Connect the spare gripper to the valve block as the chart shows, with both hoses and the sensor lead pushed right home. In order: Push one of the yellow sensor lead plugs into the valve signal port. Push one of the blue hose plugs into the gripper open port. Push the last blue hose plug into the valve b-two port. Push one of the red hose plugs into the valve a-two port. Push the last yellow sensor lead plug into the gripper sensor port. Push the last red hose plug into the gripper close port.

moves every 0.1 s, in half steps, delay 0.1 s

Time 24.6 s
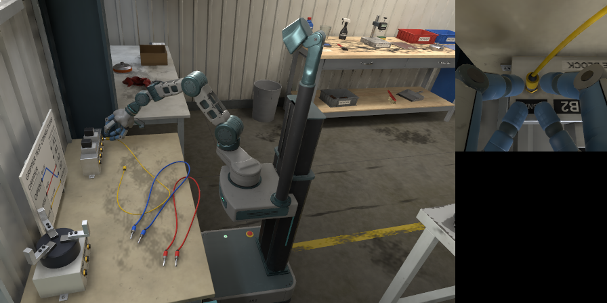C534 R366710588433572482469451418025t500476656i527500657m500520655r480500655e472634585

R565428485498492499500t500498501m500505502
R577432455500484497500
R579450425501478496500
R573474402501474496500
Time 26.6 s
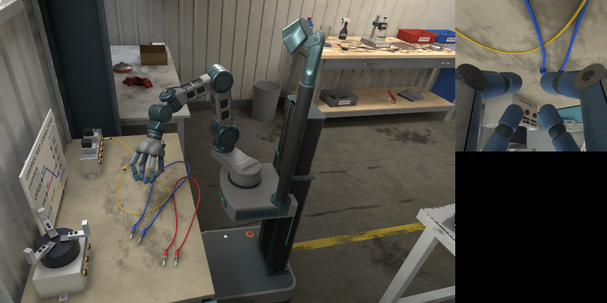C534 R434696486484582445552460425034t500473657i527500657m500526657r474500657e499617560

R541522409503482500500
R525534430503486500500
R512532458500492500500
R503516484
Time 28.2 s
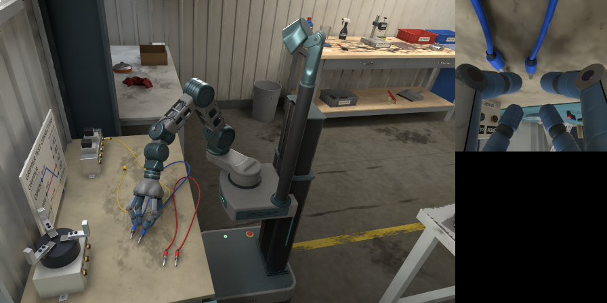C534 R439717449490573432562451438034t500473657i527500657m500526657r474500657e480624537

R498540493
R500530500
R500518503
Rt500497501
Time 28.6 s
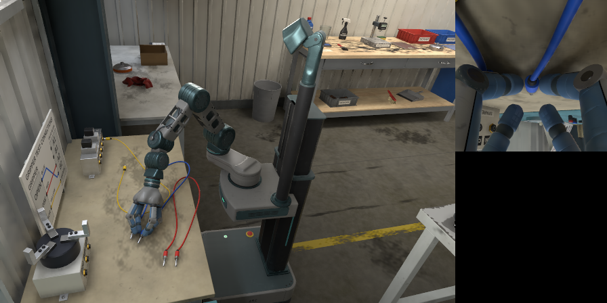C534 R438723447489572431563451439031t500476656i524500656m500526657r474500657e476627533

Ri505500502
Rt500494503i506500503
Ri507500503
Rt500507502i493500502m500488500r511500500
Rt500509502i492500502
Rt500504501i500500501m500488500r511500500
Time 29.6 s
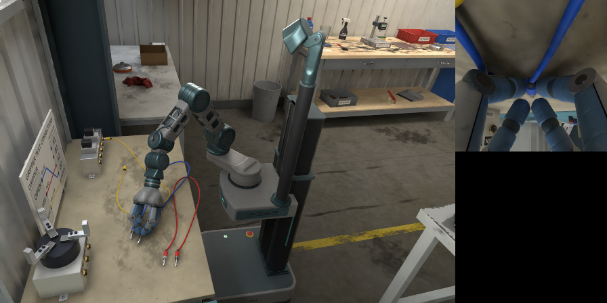C534 R438724447489572431563451439012t500481657i520500657m500512655r486500655e476628533

R502474501m500484489r516500489
R503444497500508500500t500515492i477500487m500488492r512500492
R502422494500522500500t500509496i486500493m500496498r504500498
R506420484500532500500t500507497i488500495m500498499r502500499
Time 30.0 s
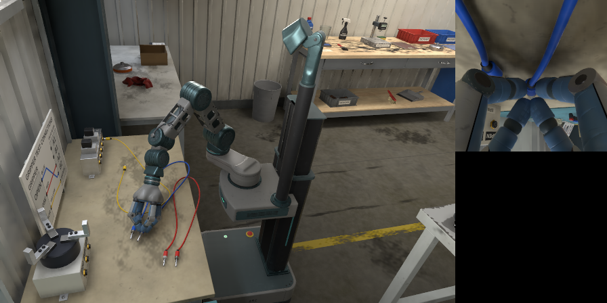C534 R438719447488572432561451438008t500482656i519500656m500508652r490500652e479625535

R508428475500538500500t500509495i485500492m500495497r506500497
R512442468500540500500t500512494i481500490m500492495r509500495
R512450461500542500500t500514493i478500488m500489493r512500493
R512460455500542500500t500515492i476500486m500486491r514500491
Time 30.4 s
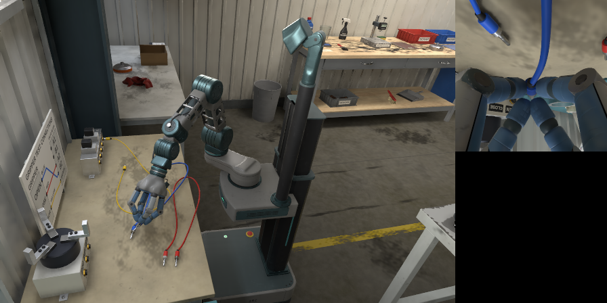C534 R440704443471572437543451424009t500481656i519500656m500509652r489500653e489619537

R513468451500542500500t500517491i473500484m500484489r516500489
R516476448500542500500
R515482445502542501500i474500484
R515486442502542501500
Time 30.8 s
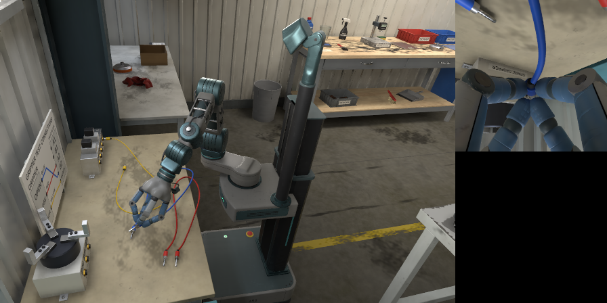C534 R442697434455572448519451415007t500482656i519500656m500508652r490500652e492619529

R514488441499542502500
R509490437499542502500
R503492432502542501500
R489496430502542501500
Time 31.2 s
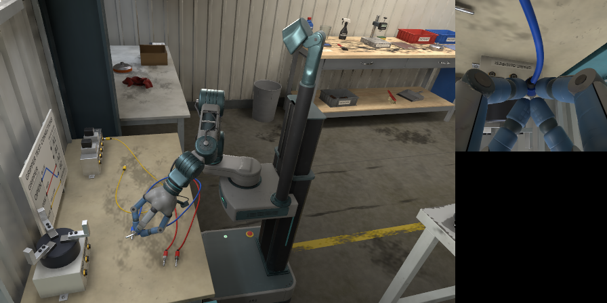C534 R444694422441572463494451413007t500482656i519500656m500508652r490500652e494622509

R466502432500540503500
R453506447499530502500
R450510466499516502500
R462506486t500514492i477500487m500488492r512500492
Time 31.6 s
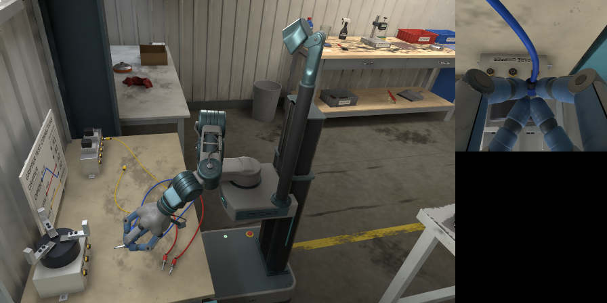C534 R438694409434573481471451418007t500482656i519500656m500508652r490500652e496630484

R480502496t500512494i481500490m500492495r509500495
Rt500507497i489500494m500499499r502500499
Rt500506497r501500499
Ri489500494m500499499
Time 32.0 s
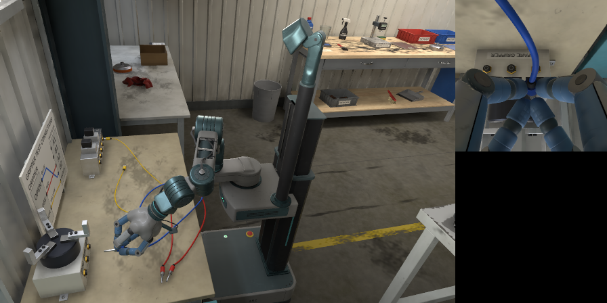C534 R433695407433572482469451419008t500482656i520500656m500509652r489500652e494632481

hold
R500502500
R493518496501502498500e495516490
R484536491
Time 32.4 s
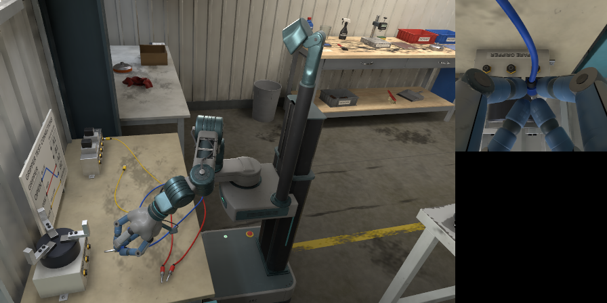C534 R433695407433572482469451419010t500482656i520500656m500510652r488500653e494632481

R475552486501504496500
R472558484500506494500
R467560483502506494500
R466552484501504496500t500507497i486500494m500496498r504500498
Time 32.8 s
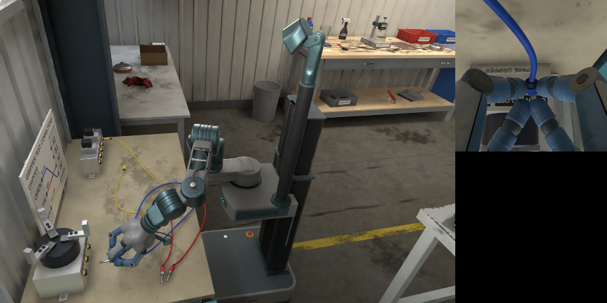C534 R428707404435574485465453419010t500482656i520500656m500510652r488500653e491638475

R469536487500502497500t500509496i483500492m500494497r507500497
R472520492t500507496i486500493m500496498r504500498
R478508495t500506497i488500494m500498499r502500499
R484502497
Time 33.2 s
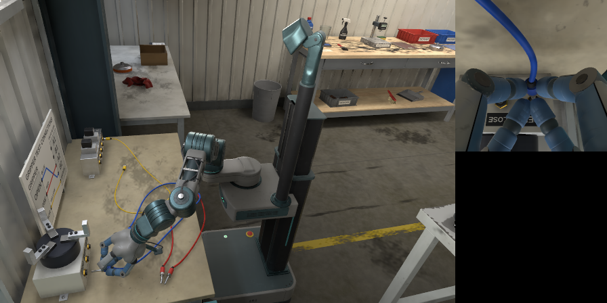C534 R422714402436575487463454419009t500482656i520500656m500510652r489500653e488643470

R490498497
R490498497
R490500497
R490500497
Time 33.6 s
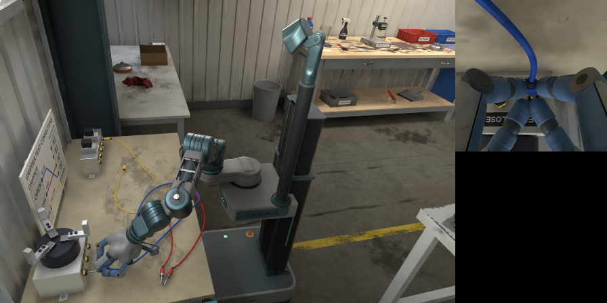C534 R419714401436575486463454420010t500482656i520500656m500510652r488500653e486644469

R490500497
R490500499
R494500500
hold
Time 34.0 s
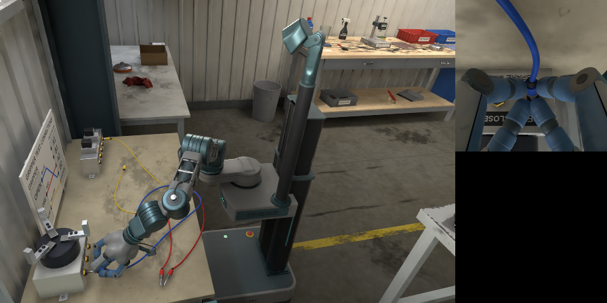C534 R417714400436575486463454419010t500482656i520500656m500510652r488500653e485645468

hold
hold
hold
hold
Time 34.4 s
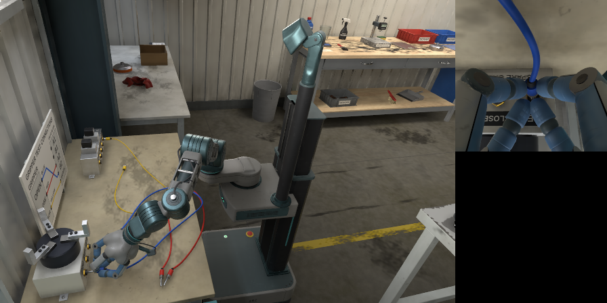C534 R417714400436575486463454419010t500482656i520500656m500510652r488500653e485645469

hold
hold
hold
hold
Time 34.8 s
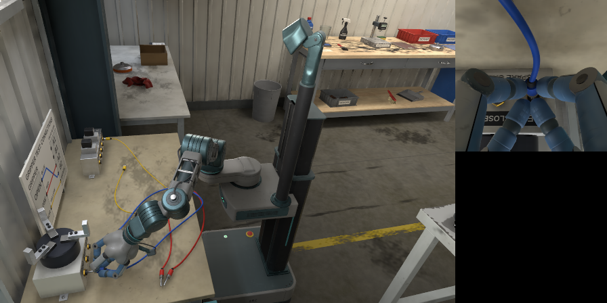C534 R417714400436575486463454419010t500482656i520500656m500510652r488500653e485645469

R491500498t500508497i485501493m500496498r505500498
R485500496t500511495i481501490m500491495r509500495
R480500496t500513494i478501488m500489493r512500493
R474500496t500516491i474501484m500485490r516500489
R473500495t500519489i470501481m500482487r519500487
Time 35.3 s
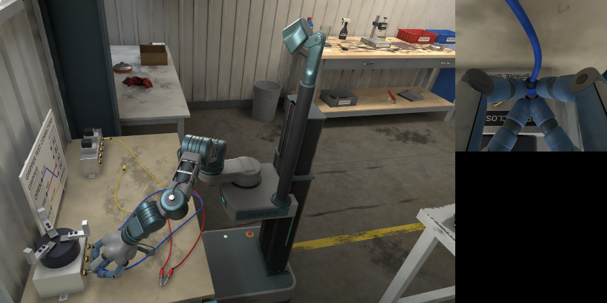C534 R416714400436576486463454419008t500482656i520500656m500509652r489500652e484645468

R474500494t500521488i467501478m500478485r522500484
R468502494t500523486i463501474m500476481r526500481
R464500493t500526483i461500471m500473478r529500477
R465504494i465500473
